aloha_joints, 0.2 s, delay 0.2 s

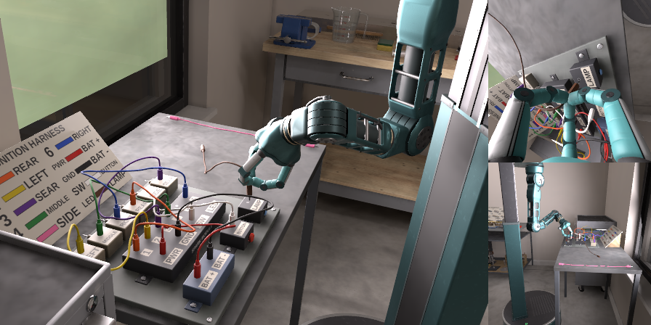R joints -32 -13 126 -62 -104 -81, 372 7 891, 45 -17 -88, -13 96 -25, 0, tips 0 -10 138, 5 3 136, -9 5 138. Torso joints 710. Base. Camera 494 888 1397, -11 -88 -46, -99 9 6
[-0.562, -0.223, 2.207, -1.081, -1.812, -1.418, 0.00, 0.000, -0.010, 0.138, 0.005, 0.003, 0.136, -0.009, 0.005, 0.138, 0.710, 0.000, 0.000, 0.000]

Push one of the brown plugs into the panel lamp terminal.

[-0.577, -0.256, 2.205, -1.086, -1.779, -1.342, 0.00, 0.000, 0.000, 0.130, -0.006, -0.003, 0.127, 0.003, -0.002, 0.128, 0.710, 0.000, 0.000, 0.000]
